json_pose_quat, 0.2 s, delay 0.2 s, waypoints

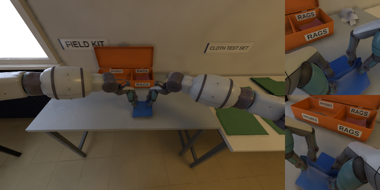R 655 -45 901, -34 37 -87, 94 22 -27, 0, tips 22 51 151, 29 70 154, 6 71 154. L 652 51 899, -34 -37 -87, -94 20 28, 0, tips 22 -50 152, 29 -68 153, 6 -64 154. Base. Head 0 45. Camera 196 0 1447, 71 0 -71, 0 -100 0
{"right": {"position": [0.655, -0.045, 0.901], "rotation": [0.257, -0.622, -0.739, -0.035], "gripper": 0.000, "thumb": [0.022, 0.051, 0.151], "index": [0.029, 0.070, 0.154], "middle": [0.006, 0.071, 0.154]}, "left": {"position": [0.652, 0.051, 0.899], "rotation": [0.257, 0.631, -0.732, 0.029], "gripper": 0.000, "thumb": [0.022, -0.050, 0.152], "index": [0.029, -0.068, 0.153], "middle": [0.006, -0.064, 0.154]}, "base": [0.000, 0.000, 0.000], "head": [0.001, 0.786]}

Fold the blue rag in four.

{"right": {"position": [0.680, -0.045, 0.891], "rotation": [0.322, -0.623, -0.713, 0.024], "thumb": [0.024, 0.069, 0.144], "index": [0.029, 0.057, 0.149], "middle": [0.006, 0.063, 0.151]}, "left": {"position": [0.677, 0.051, 0.889], "rotation": [0.323, 0.630, -0.705, -0.028], "thumb": [0.024, -0.069, 0.144], "index": [0.029, -0.057, 0.148], "middle": [0.007, -0.057, 0.151]}}
